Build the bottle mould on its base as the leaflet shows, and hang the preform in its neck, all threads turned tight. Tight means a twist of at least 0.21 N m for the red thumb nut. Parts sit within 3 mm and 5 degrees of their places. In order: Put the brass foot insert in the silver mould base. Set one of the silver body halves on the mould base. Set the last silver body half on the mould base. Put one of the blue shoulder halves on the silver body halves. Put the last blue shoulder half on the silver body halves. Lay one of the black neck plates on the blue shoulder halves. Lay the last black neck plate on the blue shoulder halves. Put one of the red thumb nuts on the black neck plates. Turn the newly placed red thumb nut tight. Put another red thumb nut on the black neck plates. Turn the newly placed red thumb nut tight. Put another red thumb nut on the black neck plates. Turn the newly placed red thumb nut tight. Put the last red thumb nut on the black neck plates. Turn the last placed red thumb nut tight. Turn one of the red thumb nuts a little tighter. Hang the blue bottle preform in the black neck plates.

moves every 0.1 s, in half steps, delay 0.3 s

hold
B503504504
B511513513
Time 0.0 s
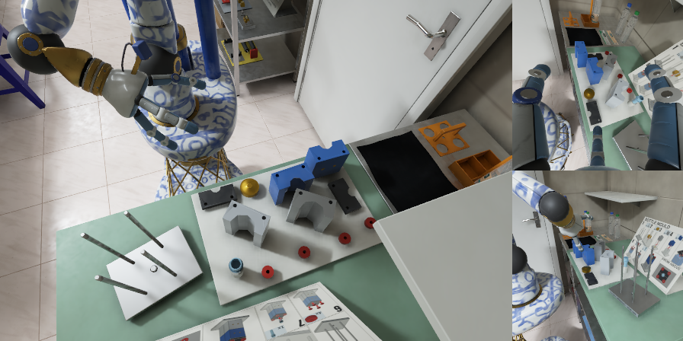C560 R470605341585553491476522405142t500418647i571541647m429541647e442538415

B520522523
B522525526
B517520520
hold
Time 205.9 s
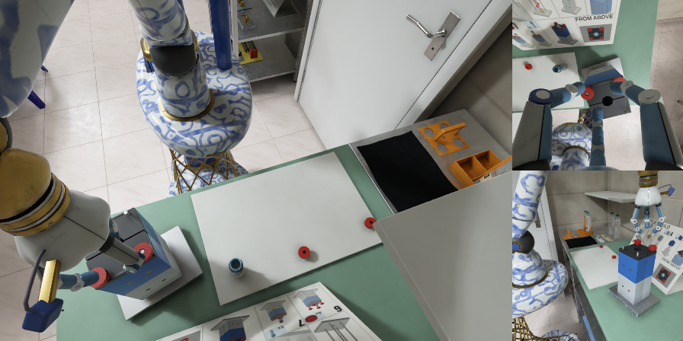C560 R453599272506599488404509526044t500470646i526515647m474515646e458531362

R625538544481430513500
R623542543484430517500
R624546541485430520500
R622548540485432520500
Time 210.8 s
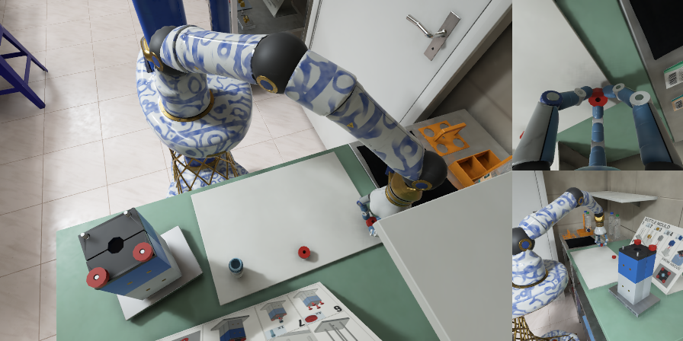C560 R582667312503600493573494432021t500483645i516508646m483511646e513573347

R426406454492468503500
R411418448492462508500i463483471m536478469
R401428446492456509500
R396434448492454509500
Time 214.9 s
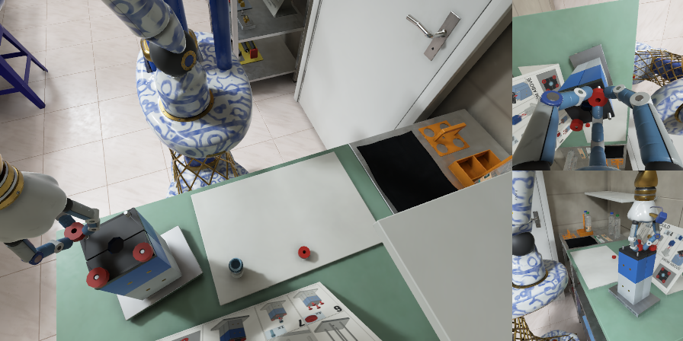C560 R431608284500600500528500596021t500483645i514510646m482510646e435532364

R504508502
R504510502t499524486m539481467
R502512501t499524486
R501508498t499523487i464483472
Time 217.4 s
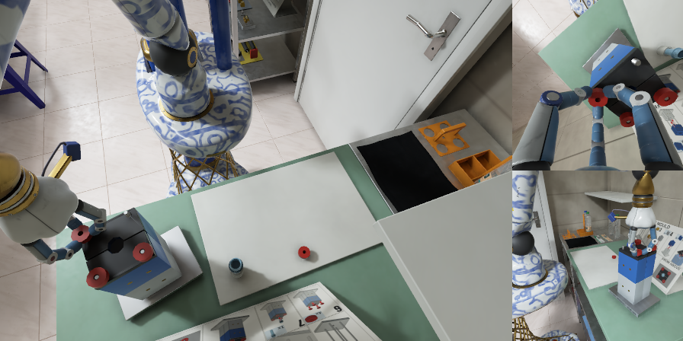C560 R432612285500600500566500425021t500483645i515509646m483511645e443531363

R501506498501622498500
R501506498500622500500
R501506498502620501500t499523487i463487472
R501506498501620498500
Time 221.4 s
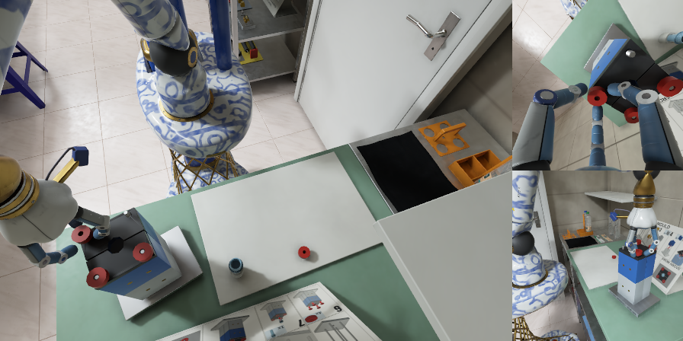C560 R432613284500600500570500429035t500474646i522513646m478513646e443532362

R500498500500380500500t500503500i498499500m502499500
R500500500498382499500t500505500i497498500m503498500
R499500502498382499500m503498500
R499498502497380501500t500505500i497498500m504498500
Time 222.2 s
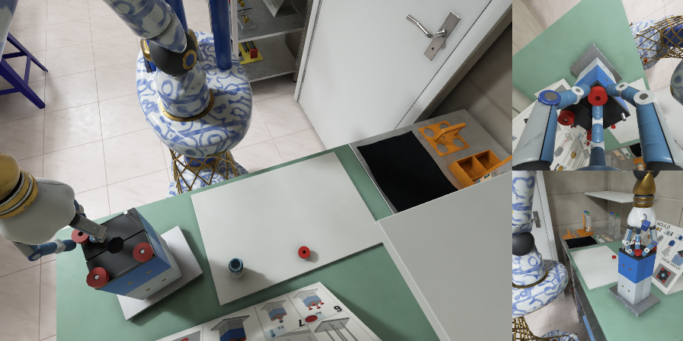C560 R432612285500600500554500584028t500479647i520511646m481511646e436532364

R501500498502620501500t500511496i490496495m510493495
R501500498500620500500t500515494i484493491m516490491
R501500498500620500500i483493491m516490491
R503500499500620500500
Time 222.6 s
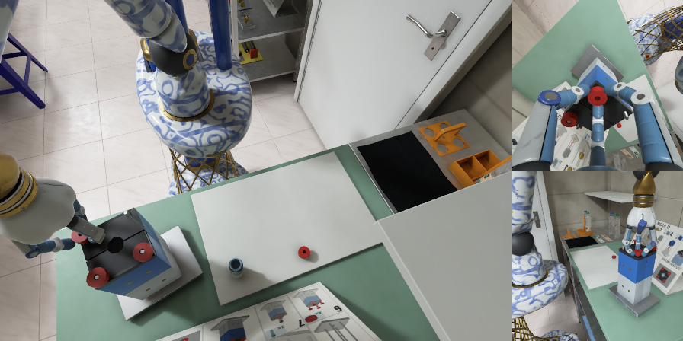C560 R432612285500600500577500564026t500479647i518509647m482511647e438532364

R503500499501620498500
R501500498501620498500i483494492
R501500498500618500500
R501500498500618500500e505500498
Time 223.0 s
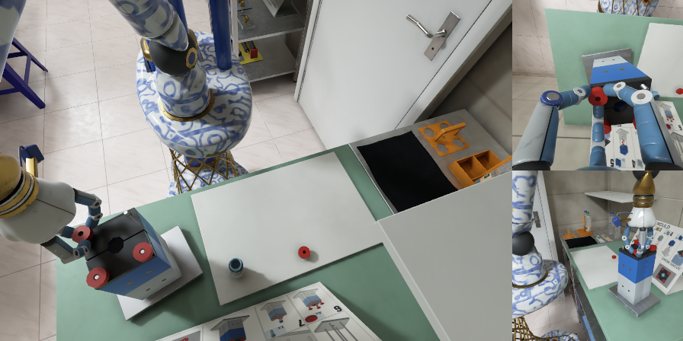C560 R431612285500600500598500479023t500481646i518508646m484511646e441532363

R501500498501620498500
R501500498501620498500
R501500498500618500500
R501500498500618500500t500513494i483496492
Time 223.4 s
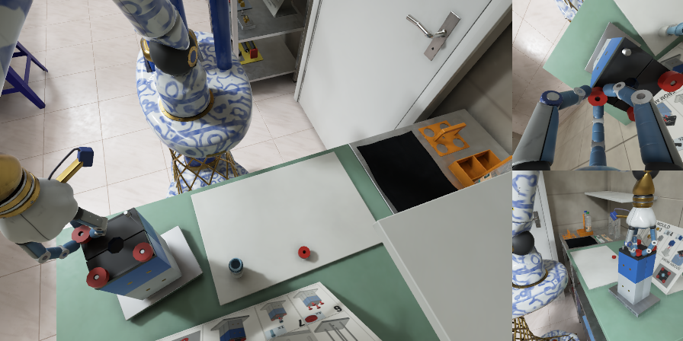C560 R432613285500600500545500411023t500481646i518507646m484511646e443531363

R501500498500620500500
R499500497500620500500
R498500499500618500500
R498500499500618500500
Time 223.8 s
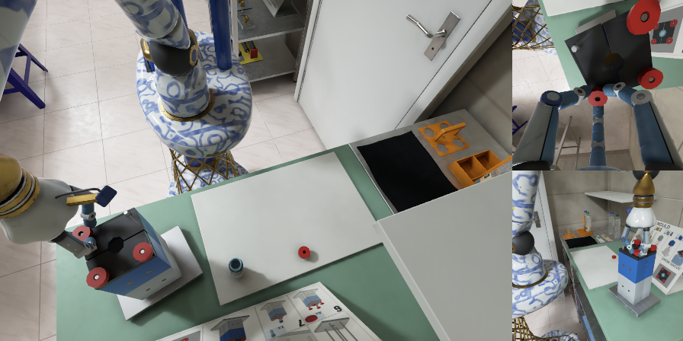C560 R432613285500600500458500409023t500481646i518508646m484511646e446531362

R498500499500620500500
R500500500500620500500
R500500500500620500500
R500500500500618500500
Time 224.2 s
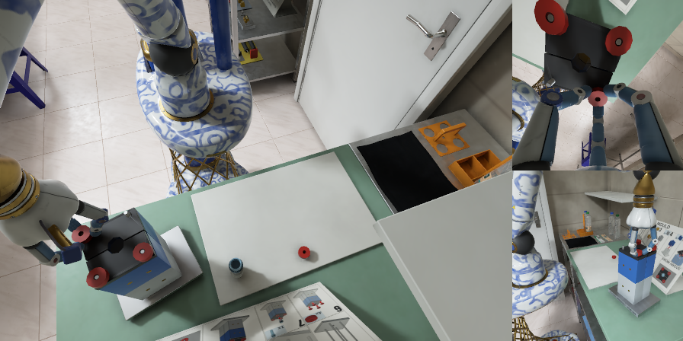C560 R432613285500600500403500476023t500481646i517508646m483511646e448532361

R500500500500618500500t500509496i489496495m511493495e506500501
R500500500500620500500t500502499i497499499m503498499
R500500500500610500500t500499500i501500500m499500500
R500500500502566501500t500498500i501501500m499500500
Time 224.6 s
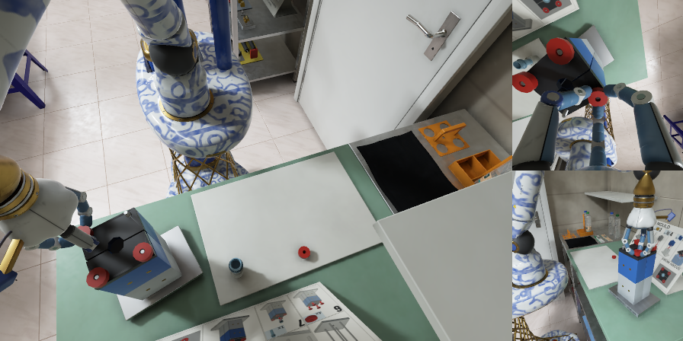C560 R432613285501600500421500561023t500482646i517509646m483511646e451532361

Rt500498500i501501500m498500500
R500500500499502502500t500498500i501502500m498500500
Rt500497500i502503500m496501500
hold
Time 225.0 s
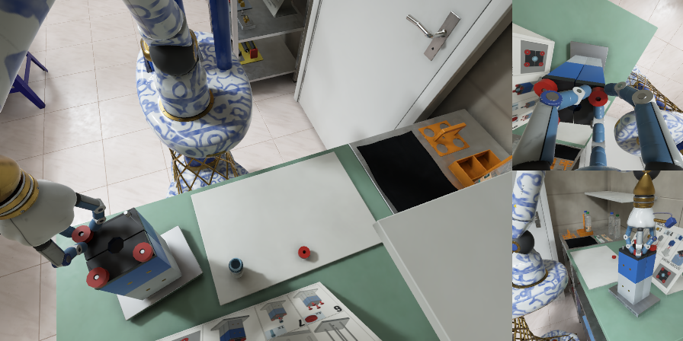C560 R432613285500600500482500598026t500480646i520509646m482513646e452532360

Rm499501500
R500500500500488500500t500498500m499500500
R500500500500446500500t500498500
R500500500500404500500i500501500
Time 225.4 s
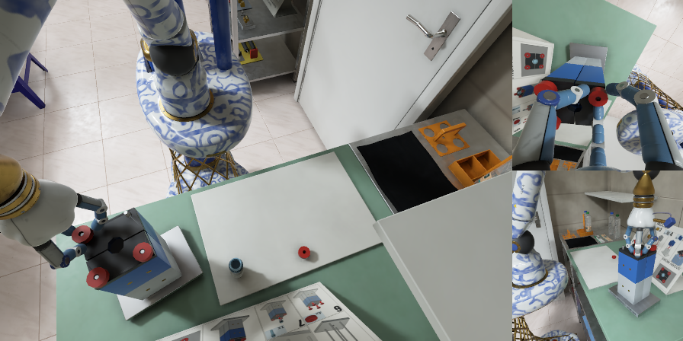C560 R432613285500600500483500598032t500477646i521511646m479513646e453532360

R500498500500384500500
R499498502500380500500t500499500m499500500
R499500502500380500500i501501500
R500500500500382500500
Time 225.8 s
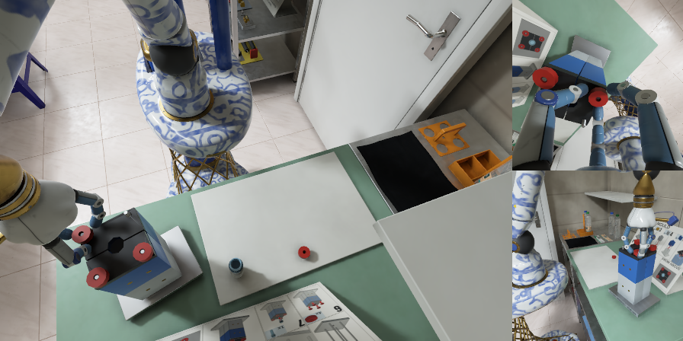C560 R432613285500600500447500585034t500475646i522512646m478513646e452532361

R500500500500382500500
R500500500500380500500
R500500500500380500500
R500498500500382500500
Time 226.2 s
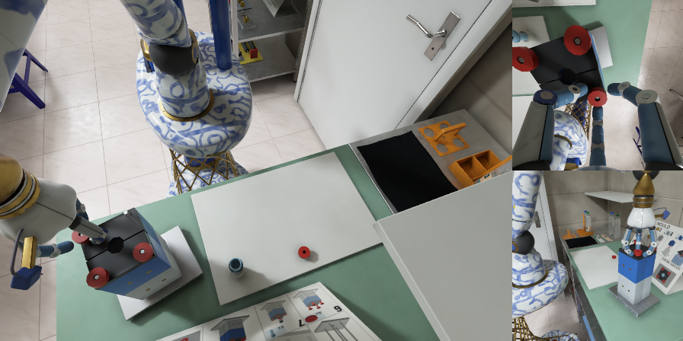C560 R432613285500600500403500522036t500474646i522513646m478513646e449531362

R500498500500382500500
R500500500500382500500
R500500500500382500500
R500500500500380500500
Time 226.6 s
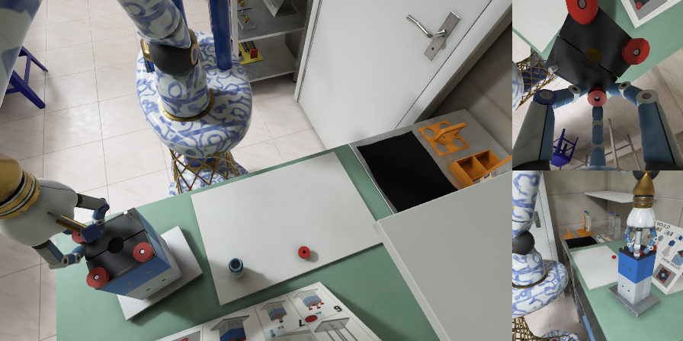C560 R432613285500600499429500429036t500474646i523513646m477513646e447531362

R500500500500382500500e482502501
R502500501500382500500
R500498500499382502500
R500500500499380502500
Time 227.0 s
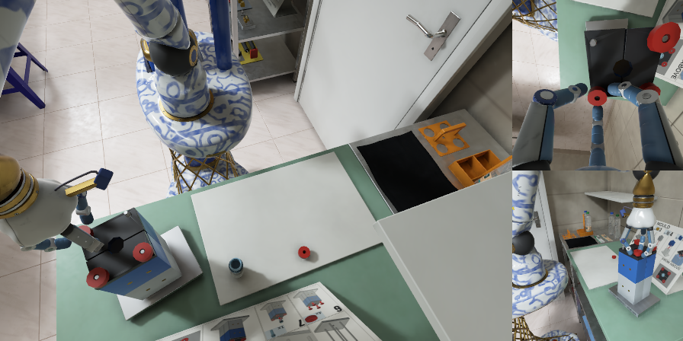C560 R432613285500600500511500401036t500474646i523513646m477513646e445531362

R500500500500380500500
R500500500500380500500
R500500500500382500500
R500500500500382500500t500503500i498499500m502498500
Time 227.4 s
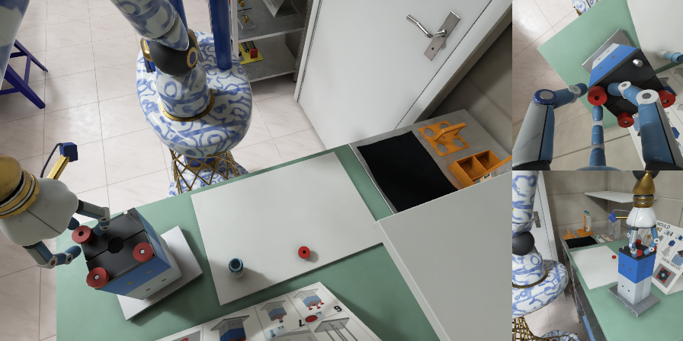C560 R432612285500600500578500437036t500474646i523513646m477513646e441532363

R500498500498380499500t500504500i497498500m504498500
R500498500497382501500t500504500m504498500
R499500502497382501500t500504500i497498500m504498500
R500500500500404500500t500504500i496498500m504498500
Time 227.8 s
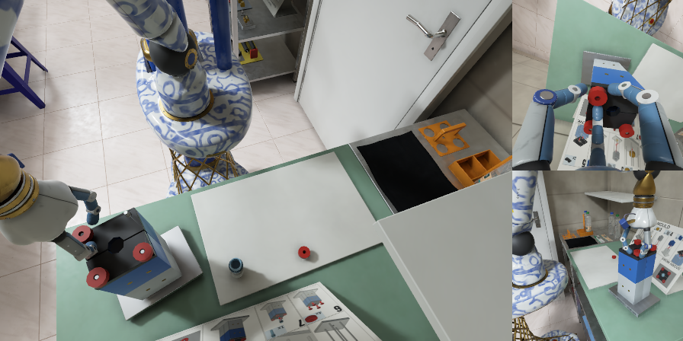C560 R432613285500600501595500533036t500474646i523513646m478513646e439532363

R500500500500490500500t500502500m504497500
R500500500500576500500t500499500i496498500m501500500
R502500501500612500500t500503499i496498499m504497498
R500500500500620500500t500509496i490496495m510493494e508498497
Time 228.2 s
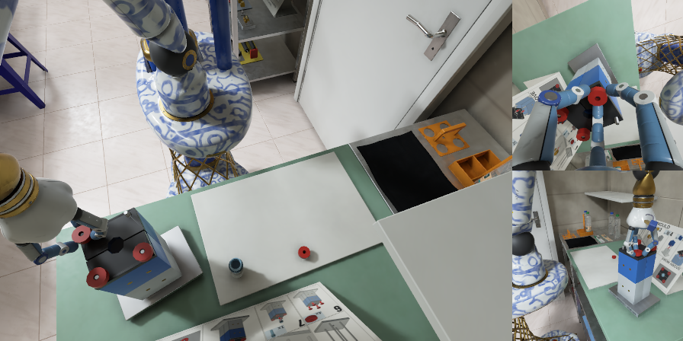C560 R432613285500600500540500592027t500479647i519511646m482511647e436532364

R501500498503620499500t500514494i484493491m516490491
R501500498503620499500i483493491m516490491
R501500498500620500500
R500498500500620500500
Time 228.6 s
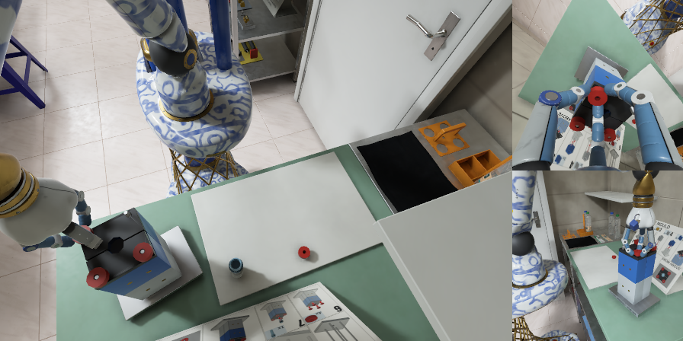C560 R432613285500600500590500544025t500480646i519509647m483511646e438532364

R500498500500618500500
R501500498500618500500
R501500498500620500500
R501500498501620498500
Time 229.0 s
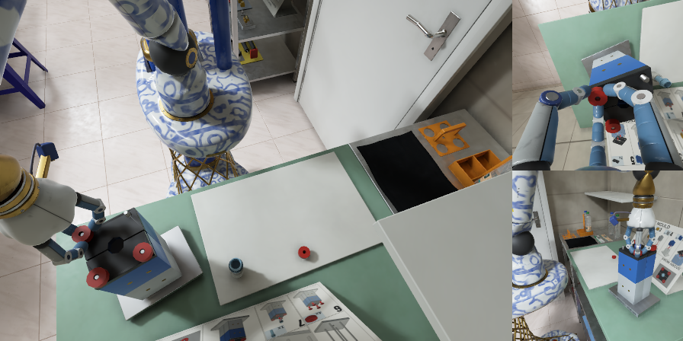C560 R432613285500600500590500457023t500481646i518508646m484511646e441532363

R501500498501618498500
R500500500500618500500
R500500500500620500500
R501498498500620500500i483495493
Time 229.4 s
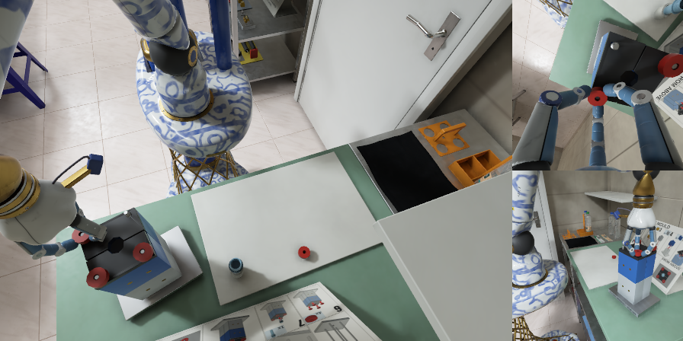C560 R432613285500600500523500403023t500481646i518508646m484510646e444531362

R501500498500620500500
R500500500500620500500
R500500500500620500500e504500500
R500500500500620500500
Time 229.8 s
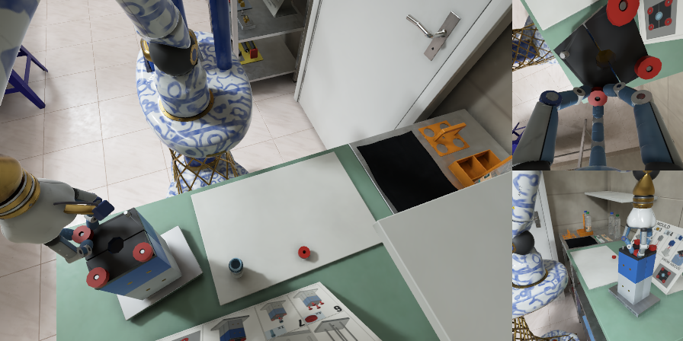C560 R432613285500600500439500421023t500481646i518508646m484510646e447531362

R500500500500620500500
R500500500500620500500
R500500500500618500500
R500500500500618500500t500508497i488496495m511493495
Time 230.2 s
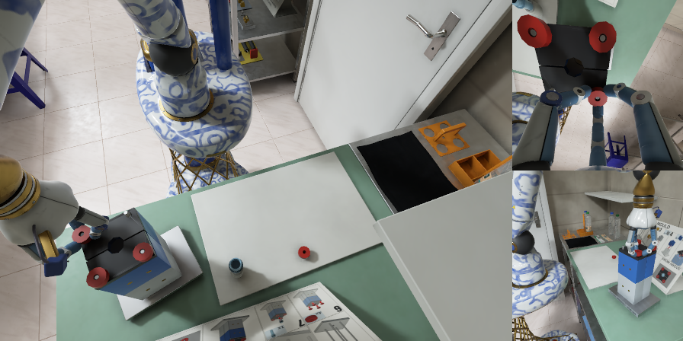C560 R432613285500600500401500487023t500481646i517509646m483510646e448531361

R500500500500620500500t500502499i496499499m503498499
R500500500500608500500t500499500i501500500m499500500
R500500500500564500500t500499500i501501500m499501500
R500500500500522500500t500498500i501501500m498501500
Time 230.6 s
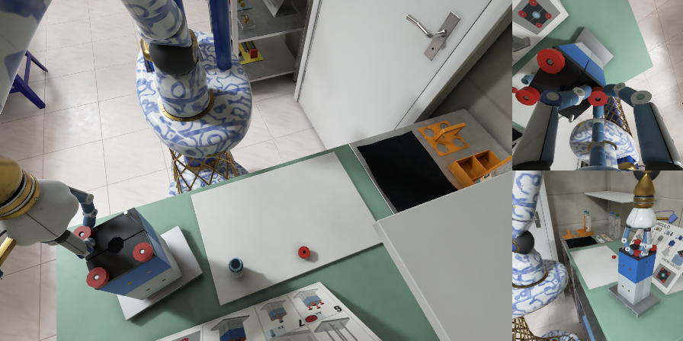C560 R432613285500600500436500577023t500481646i518509646m483511646e451532361

Rt500498500i501502500m498501500
Rt500496500i502503500m497501500
Rt500498500i503503500
hold
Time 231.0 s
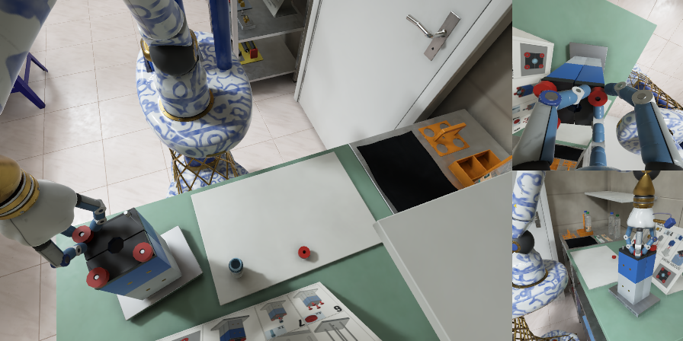C560 R431613285500600500483500599027t500479646i520509647m482512647e453532360

R500500500500488500500t500499500i501501500m499500500
R500500500500446500500m499500500
R500498500500404500500t500498500i500501500m499500500
R500498500500384500500m499500500
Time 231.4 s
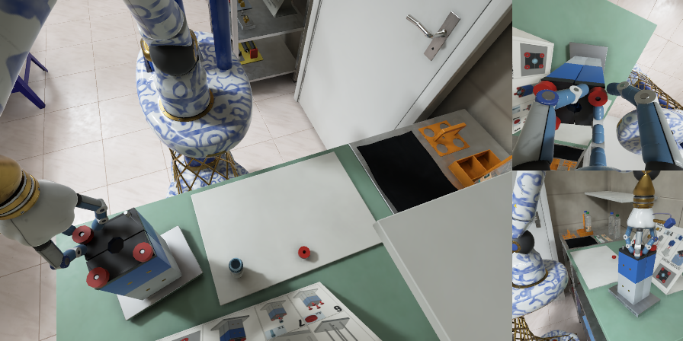C560 R432613285500600500483500598033t500476646i522512647m479513647e453532360

R500500500500380500500
R500500500500380500500
R500500500498382499500
R500500500498380499500
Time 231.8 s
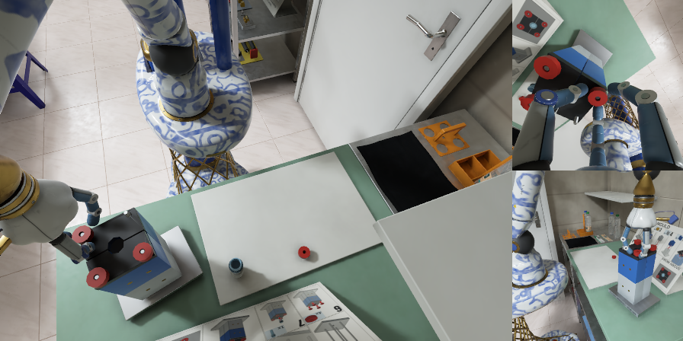C560 R432613285500600500430500571035t500474646i523513647m478513647e451532361

R499500502500382500500
R500500500500382500500
R500498500500380500500
R498498499500380500500
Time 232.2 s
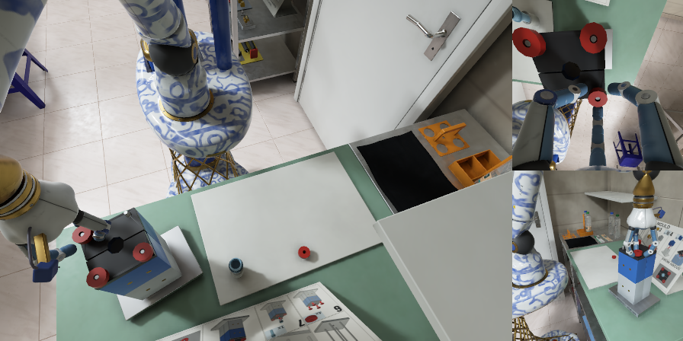C560 R432613285500600500401500489036t500474646i523513647m478513647e449531361

R500500500500380500500e481500503
R500500500500382500500
R497500501500382500500
R500500500500380500500
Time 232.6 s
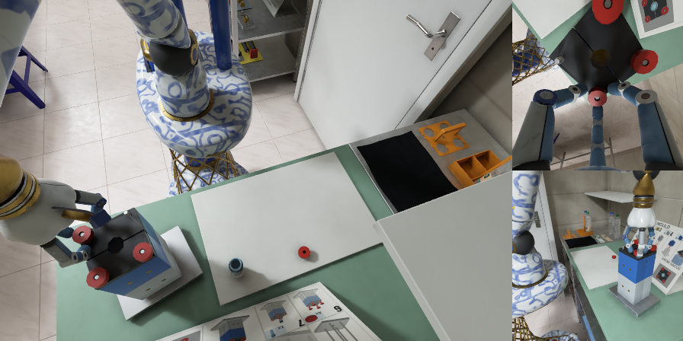C560 R432613285500600500447500415036t500474646i523513647m478513647e446531362

R500500500500382500500
R500500500500382500500
R500500500500380500500
R500498500500380500500
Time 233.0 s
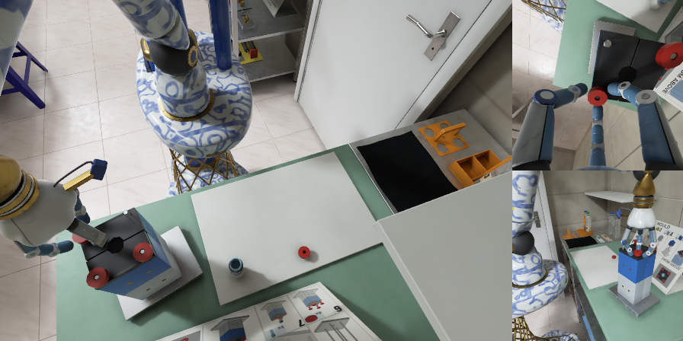C560 R432613285500600500533500406036t500474646i523513647m478513647e443532362

R500498500498382499500
R500500500498382499500
R500500500499380502500t500503500i497498500m503498500
R500500500499380502500t500504500i495497500m504497500
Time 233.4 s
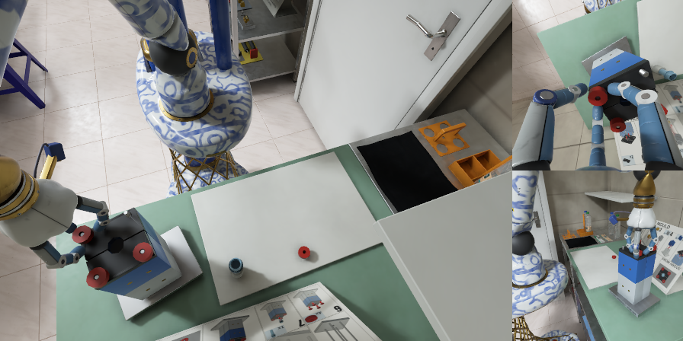C560 R432613285500600501594500467036t500474646i523513647m478513647e441532363

R500498500498380499500t500504500m504497500
R499498502498382499500t500504500i495497500m505497500
R500500500500406500500t500504501i499499500m505497500
R500500500500492500500t500502500
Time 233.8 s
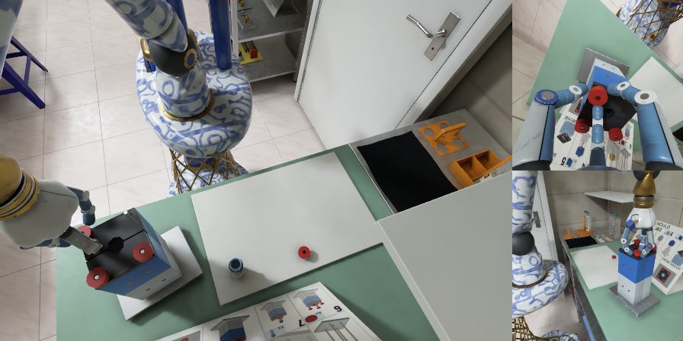C560 R432613285500600500590500543033t500475646i522512647m479512647e438532363

R500502500500576500500t500503498i494496497m505497497
R500502500500612500500t500507496i486492494m511493494
R500500500500618500500t500513494i480490490m516489490
R500500500500620500500e507500499
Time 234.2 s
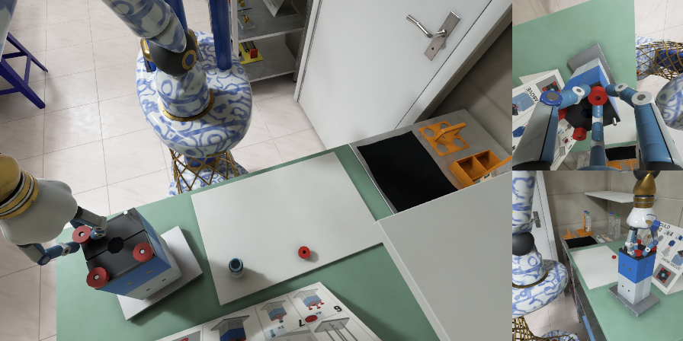C560 R432613285500600500545500589026t500479647i519511648m483510648e436532363

R498500499502620501500i482492491m514489491
R498500499503620499500i483492491
R500500500501620498500
R500500500500618500500
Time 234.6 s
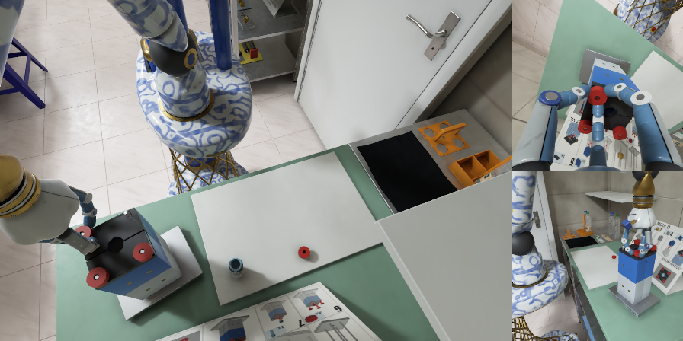C560 R432613285500600499597500524023t500480646i517510647m485510646e439532363

R500500500500620500500
R500500500500620500500
R500500500500620500500
R500500500501618498500
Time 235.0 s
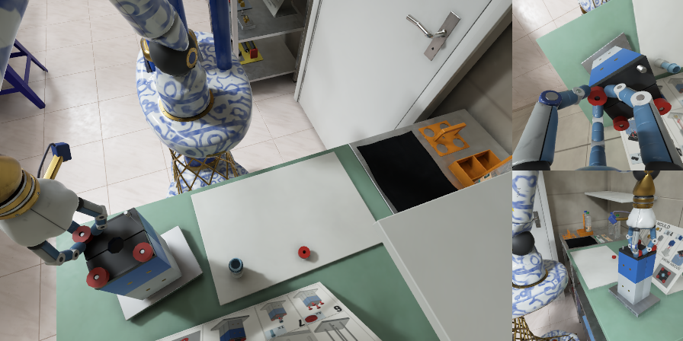C560 R432613285500600500579500439023t500480646i517510647m484510646e442532363

R500500500501618498500
R500500500500620500500
R500500500500620500500
R500500500500618500500
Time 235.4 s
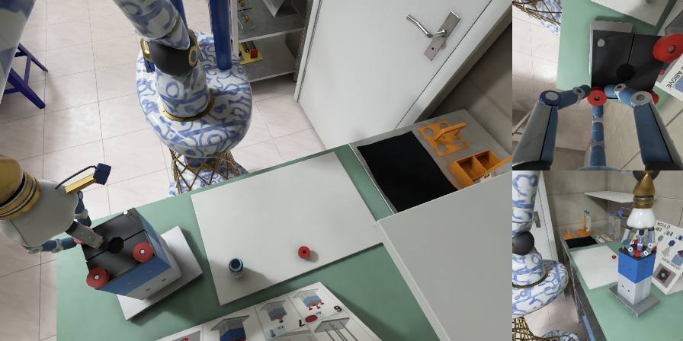C560 R432613285500600500502500400023t500480646i517510646m484510646e444532362

R502500501500620500500m514488491
R502500501500620500500
R501500498500620500500
R501500498500618500500e505500498
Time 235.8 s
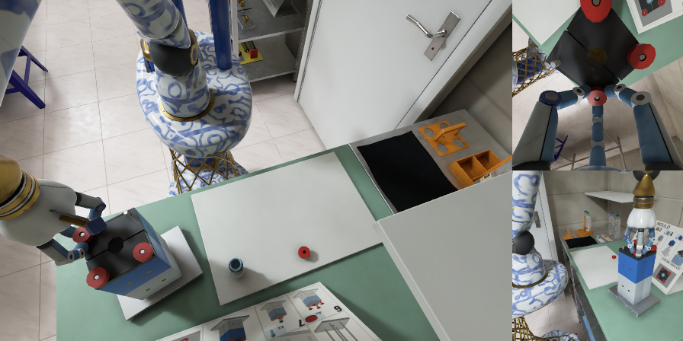C560 R431613285500600500423500437023t500480646i516510646m484510646e447532362

R503500499500618500500
R503500499500620500500
R503500499500620500500t500508496i489493494m511492494
R501500498500618500500t500502499i497498499m503497499
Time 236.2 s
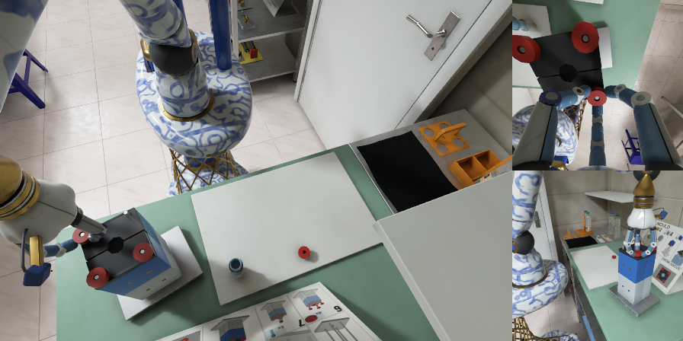C560 R431613285500600500402500521023t500480646i516511646m483509646e449532361

R501500498500608500500t500499500i501500500m499500500
R501500498500566500500t500498500i501501500m499500500
R501500498t500498500i501501500m498500500
Rt500497500i501501500m498500500
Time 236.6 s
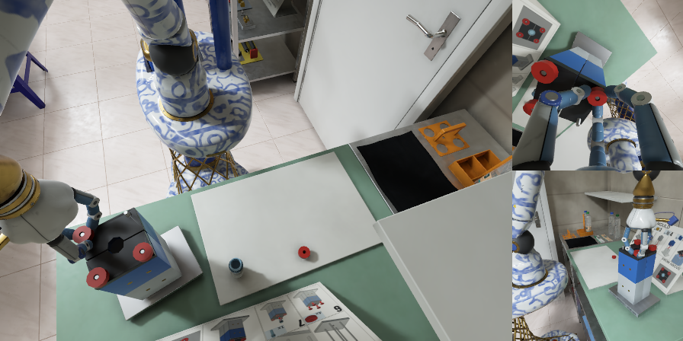C560 R431613285500600500455500589024t500480646i517511647m483510646e452532360

Rt500497500i502502499m496501499
Rt500498500i502502499
R500500500500490500500m498500500
R500500500500446500500i502500500m499501500
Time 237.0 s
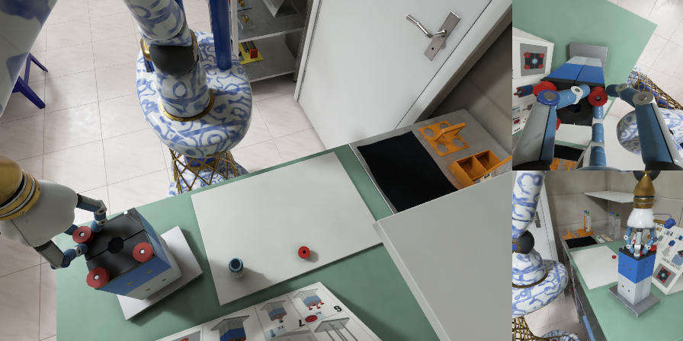C560 R432613285500600500483500598029t500477646i519512647m481511647e453532360

R500500500500402500500t500499500
R499498502500384500500
R499498502500382500500
R500500500500380500500
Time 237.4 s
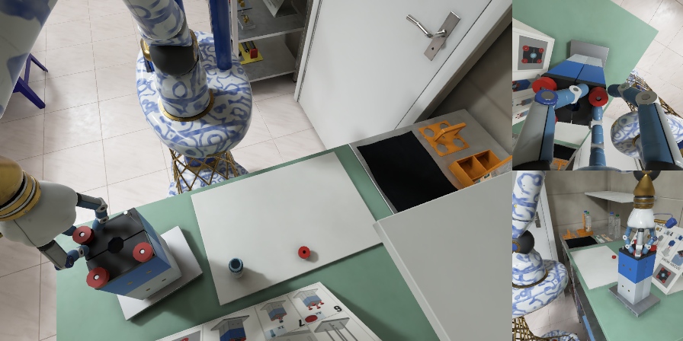C560 R432613285500600500466500594034t500476646i521514646m478512646e452532360

R498500499498380499500i501500500
R500500500498380499500
R500500500500382500500
R500500500500382500500
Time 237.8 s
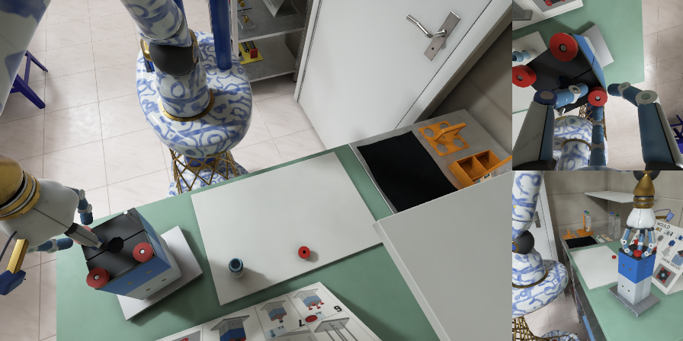C560 R432613285500600500406500533035t500475646i522513646m478513646e450532361

R500500500500382500500
R499498502500380500500
R500500500500382500500
R500500500500380500500
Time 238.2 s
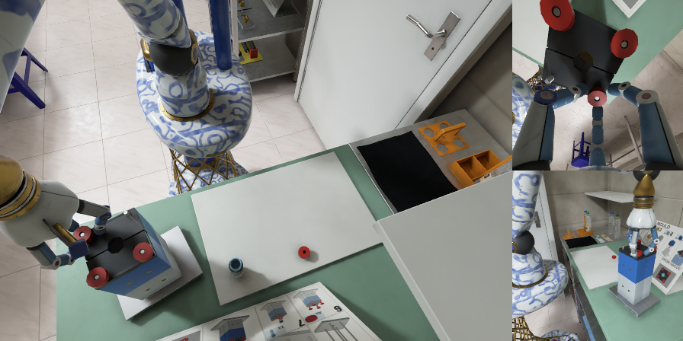C560 R432613285500600500415500447035t500475646i522513646m478513646e448531361

R500500500500380500500e481502503
R500500500500382500500
R500500500500380500500
R500498500500380500500
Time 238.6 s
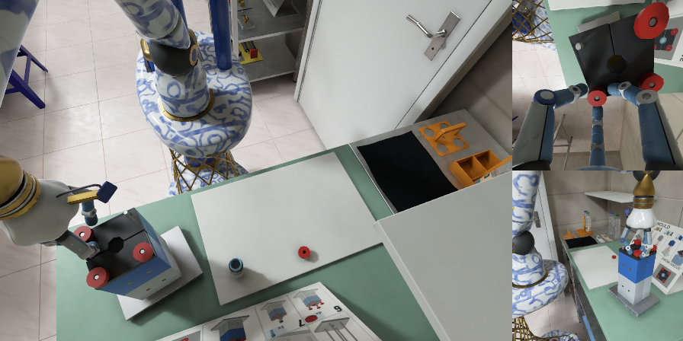C560 R432613285500600500489500401035t500475646i522513646m478513646e445531362

R500498500500382500500
R500500500500382500500
R500500500498382499500
R500500500498382499500
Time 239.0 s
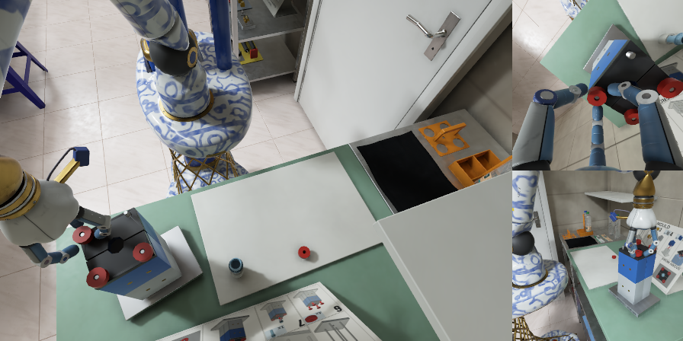C560 R432613285500600500571500429035t500475646i522513646m478513646e442532363

R499500502499380502500t500502500i498499500m502499500
R500500500499380502500t500504500i497498500m503498500
R500498500498382499500
R500498500498382499500t500504500i497498500m503498500
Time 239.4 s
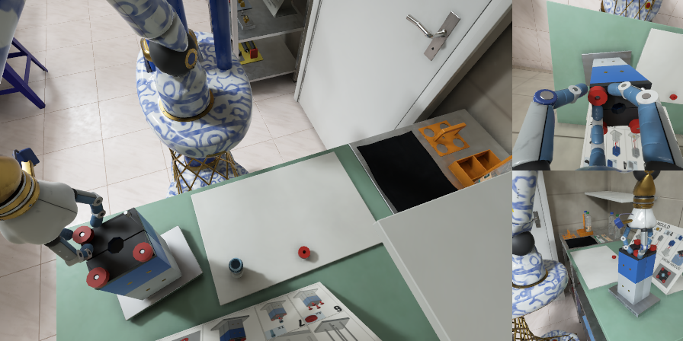C560 R432613285500600500599500511035t500475646i522513646m478513646e439532363

R500500500500404500500t500504500i497498500m503498500
R500500500500490500500i501500500m503498500
R500500500500576500500t500499500m504498500
R502500501500612500500t500504498i493496497m506496497
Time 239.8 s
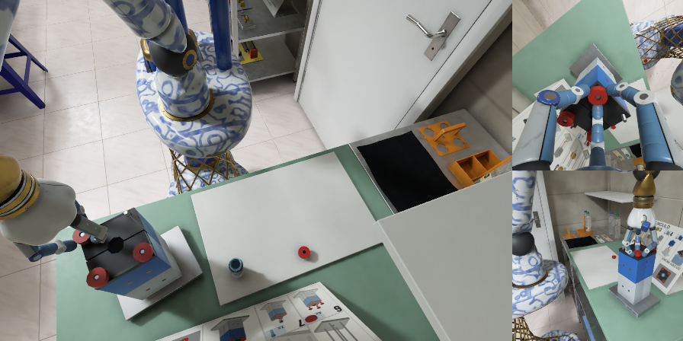C560 R432613285500600500554500584028t500479646i520512646m481511646e436532363

R500500500500618500500t500512494i484491492m514491492
R498500499500620500500t500520490i476487486m520486486
R497500501502620501500i478487487m519485486
R499498502503620499500m519485487e505500498
